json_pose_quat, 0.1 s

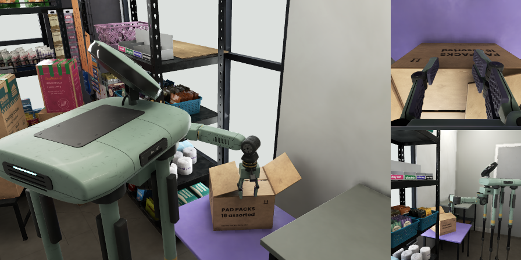R 594 -251 783, 1 1 -100, -50 87 0, 56. Base. Camera -600 -632 1641, 81 44 -40, 47 -88 -2
{"arm": {"position": [0.594, -0.251, 0.783], "rotation": [0.006, -0.260, 0.966, 0.002], "gripper": 0.056}, "base": [0.000, 0.000, 0.000]}

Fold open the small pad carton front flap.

{"arm": {"position": [0.593, -0.244, 0.796], "rotation": [0.054, -0.259, 0.964, 0.013]}}
